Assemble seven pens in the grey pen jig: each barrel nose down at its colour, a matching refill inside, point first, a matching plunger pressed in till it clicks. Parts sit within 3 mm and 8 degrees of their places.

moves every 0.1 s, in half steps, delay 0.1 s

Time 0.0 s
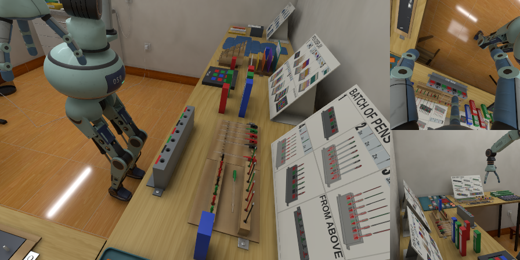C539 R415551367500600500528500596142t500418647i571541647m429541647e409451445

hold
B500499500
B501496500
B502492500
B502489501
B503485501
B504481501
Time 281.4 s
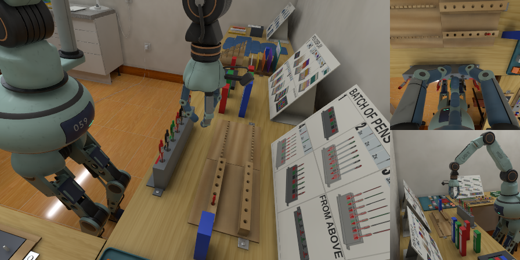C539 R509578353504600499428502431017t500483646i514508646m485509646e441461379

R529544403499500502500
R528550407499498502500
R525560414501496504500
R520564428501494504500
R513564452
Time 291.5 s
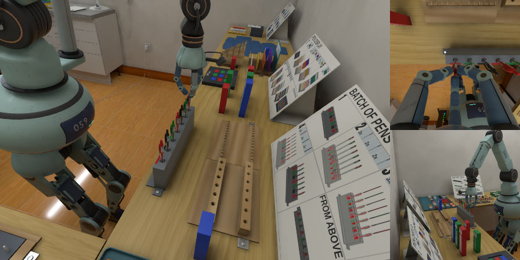C539 R500586405500600500430500429010t500488646i511507647m488507647e441459397

Rt500504500i495497500m504498500
Rt500505500i495497500m505497500
Rt500501500i498499499m501499499
Rt500503498i494497496m505497497
Rt500507496i490494493m509495494
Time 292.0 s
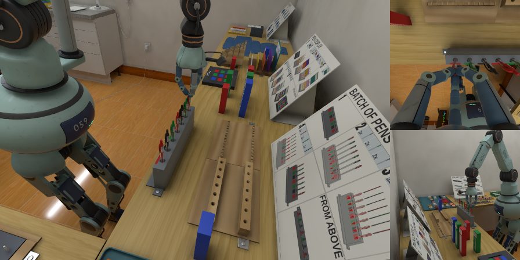C539 R500586405500600500430500429003t500491647i508505648m491505647e441459397

Rt500509495i489493493m512493493
Rm511494493
R500504500
R500506500
R500508500
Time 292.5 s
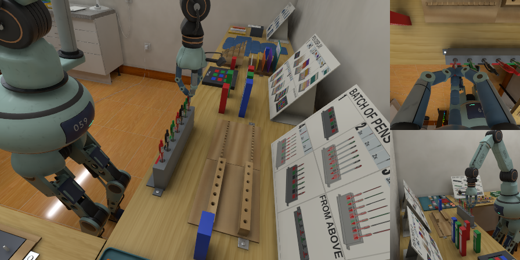C539 R500586405500600500430500429001t500492646i507504646m492504646e441459397

R500508500
hold
hold
R500500500
R500492500
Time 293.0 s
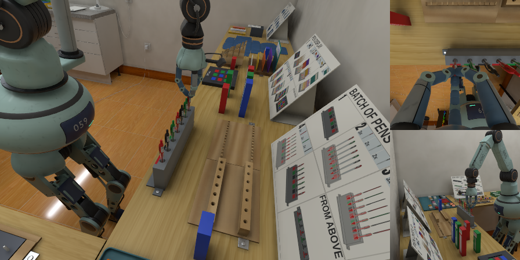C539 R500587404500600500430500429001t500492646i507504646m492504646e442459398

R500486500
R500484500
R500490500
hold
hold
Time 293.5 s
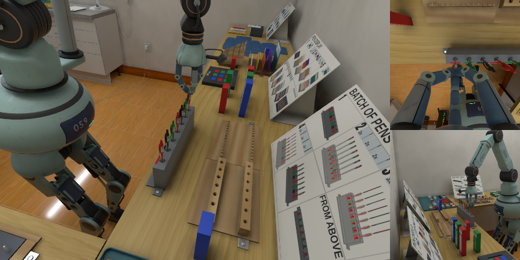C539 R500584404500600500430500429001t500492646i507504646m492504646e440458397

hold
hold
hold
Ri489495494m509494495
hold
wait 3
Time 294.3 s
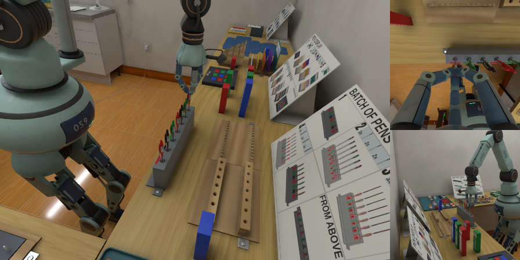C539 R500584404500600500430500429001t500492646i506504646m492504646e440458397

R500508500
R500516500t500506497i493495496m508496496
R500514500t500502499i497498499m503498499
Rt500499500i501501500m499500500
Rt500497500i502502500m497501500
Rt500495500i504503500m495502500
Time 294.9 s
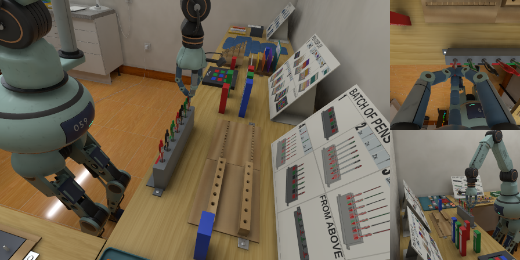C539 R500586404500600500430500429003t500491646i507504647m491505647e442459397

Rt500493500i507504500m494504500
Rm496503500
Rt500497500i504502500
R500496500
R500478500
